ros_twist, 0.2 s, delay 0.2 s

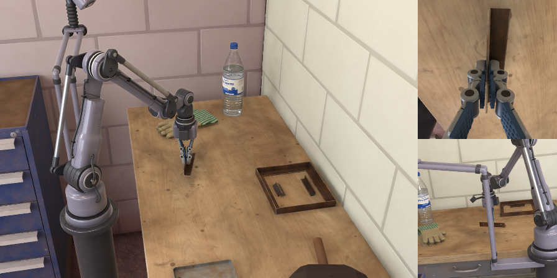R 328 236 73, 0 -1 -100, 96 -29 0, 2. Camera 126 -1167 1020, 17 84 -52, 98 -20 0

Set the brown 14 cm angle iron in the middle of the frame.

twist: {linear: {x: 0.074, y: -0.030, z: 0.004}, angular: {x: 0.00, y: 0.00, z: 0.00}}
gripper: {position: 0.000}
